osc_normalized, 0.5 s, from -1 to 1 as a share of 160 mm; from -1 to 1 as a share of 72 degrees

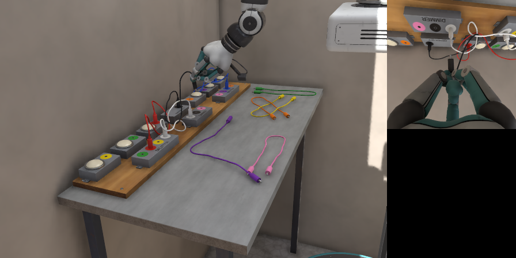R 569 39 172, 71 8 -70, 51 63 59, 20, tips 0 22 112, -6 5 129, 4 8 143, 15 -17 84, -10 -1 144. Base. Camera 78 1074 473, 41 -83 -38, -91 -42 -5

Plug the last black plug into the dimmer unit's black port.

[0.089, -0.228, -0.433, 0.001, -0.032, 0.044, 0.78, 0.000, 0.000, 0.000, 0.000, 0.000, 0.000, 0.000, 0.000, 0.000, 0.000, 0.000, 0.000, 0.000, 0.000, 0.000, 0.000, 0.000, 0.000]
